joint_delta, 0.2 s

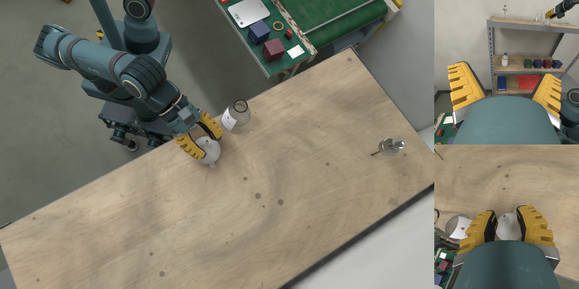R joints 39 -4 31 69 -29 54 10, 517 -454 1606, 76 -34 -55, -41 -91 0, 35. L joints 9 -28 -16 113 61 73 83, 348 285 1533, 64 -76 -7, -77 -64 -7, 87. Torso joints 219. Camera 554 -641 2238, -2 29 -96, 97 26 6

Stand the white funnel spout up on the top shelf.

R500491497504507505497501 L500500500500500500500501
